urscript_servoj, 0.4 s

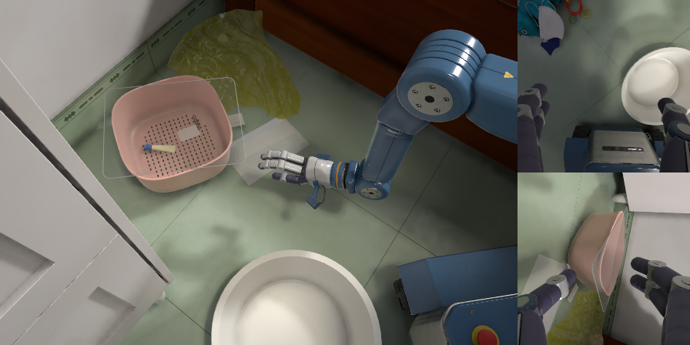R joints 93 39 97 -13 73 -9, 535 -517 185, 84 -39 -36, 38 -5 93, 65, tips 0 -42 145, 12 40 146, -12 40 146. L joints 128 -14 64 10 -62 97, 641 104 419, 0 0 -100, 0 -100 0, 126, tips 0 75 145, 12 -74 147, -12 -74 147. Torso joints 149. Camera 646 -105 1026, -8 -43 -90, -99 14 2
servoj([1.6269, 0.6873, 1.6916, -0.2331, 1.2816, -0.1629]) # right
rq_move(124) # right
set_thumb([0.000, -0.042, 0.145]) # right
set_index([0.012, 0.040, 0.146]) # right
set_middle([-0.012, 0.040, 0.146]) # right
servoj([2.2380, -0.2491, 1.1222, 0.1713, -1.0879, 1.6948]) # left
rq_move(0) # left
set_thumb([0.000, 0.075, 0.145]) # left
set_index([0.012, -0.074, 0.147]) # left
set_middle([-0.012, -0.074, 0.147]) # left
set_torso([0.149])

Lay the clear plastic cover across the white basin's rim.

servoj([1.5813, 0.5755, 1.6160, 0.0518, 1.3113, 0.0019]) # right
set_thumb([0.000, -0.042, 0.146]) # right
